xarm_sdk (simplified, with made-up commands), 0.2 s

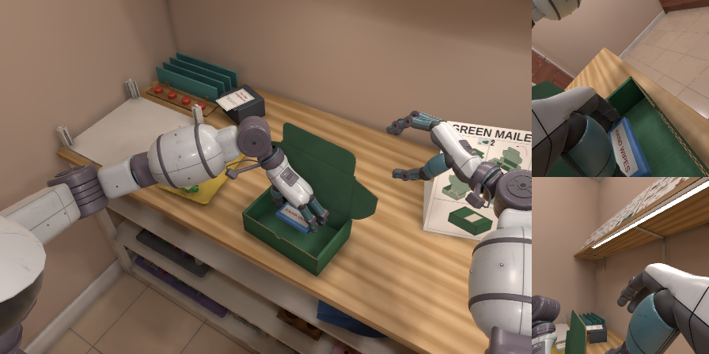R 877 -164 1122, -6 82 -57, 60 49 64, 74, tips 21 11 153, 30 105 155, 6 105 155. L 773 29 874, 17 -1 -99, 4 100 0, 99, tips 22 1 154, 30 -119 155, 5 -118 155. Base. Camera 171 -375 1770, 53 44 -72, 61 -79 -4
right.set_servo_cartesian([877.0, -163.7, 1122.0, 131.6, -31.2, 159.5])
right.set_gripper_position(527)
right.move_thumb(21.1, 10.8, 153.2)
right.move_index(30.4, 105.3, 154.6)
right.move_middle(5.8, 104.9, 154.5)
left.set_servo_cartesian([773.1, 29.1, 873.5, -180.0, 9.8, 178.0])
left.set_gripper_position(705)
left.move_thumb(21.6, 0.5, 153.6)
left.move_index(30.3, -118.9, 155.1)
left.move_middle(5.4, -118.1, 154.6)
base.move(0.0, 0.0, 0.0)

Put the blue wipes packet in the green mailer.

right.set_servo_cartesian([876.9, -163.2, 1122.4, 131.6, -31.2, 159.5])
right.set_gripper_position(529)
right.move_thumb(21.2, 10.5, 153.1)
right.move_index(30.3, 105.5, 154.6)
right.move_middle(5.9, 105.1, 154.6)
left.set_servo_cartesian([780.6, 29.1, 835.9, -179.8, 10.1, 178.2])
left.set_gripper_position(601)
left.move_thumb(21.7, -12.5, 154.6)
left.move_index(30.0, -110.9, 156.3)
left.move_middle(5.5, -113.1, 154.7)
